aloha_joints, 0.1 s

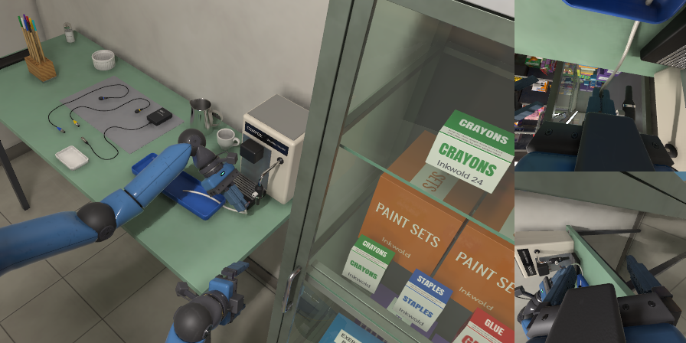R joints -9 7 136 1 -87 74, 563 -136 77, 82 14 -55, -48 -36 -80, 94. L joints -2 59 50 48 -95 107, 745 26 94, 10 -75 -65, 99 9 6, 6. Torso joints 460. Camera 107 -497 1047, 57 43 -70, 65 -76 7
[-0.035, 1.031, 0.880, 0.845, -1.667, 1.865, 0.06, -0.158, 0.131, 2.370, 0.014, -1.518, 1.286, 1.00, 0.460]

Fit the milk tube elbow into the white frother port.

[-0.026, 1.069, 0.792, 0.866, -1.638, 1.870, 0.00, -0.158, 0.131, 2.370, 0.014, -1.518, 1.286, 1.00, 0.460]
